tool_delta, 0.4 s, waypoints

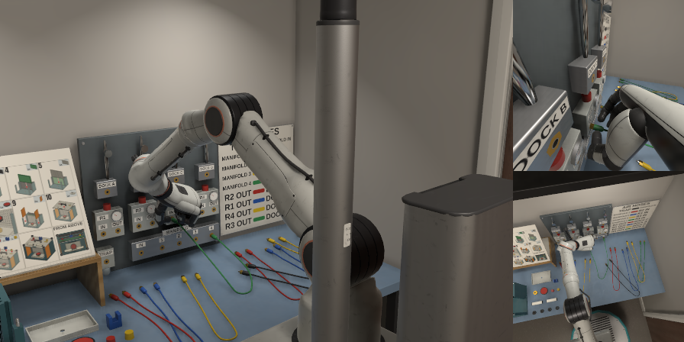R -263 555 1544, -28 85 44, 85 0 53, 11, tips 24 44 155, 25 90 157, 9 61 102, -14 58 89, -31 56 79. Base. Camera 689, 0 25 97, 100 1 0

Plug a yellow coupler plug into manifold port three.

R492501490501500499499t500500500i501500500m500501502r500500504l500500503 B500500500
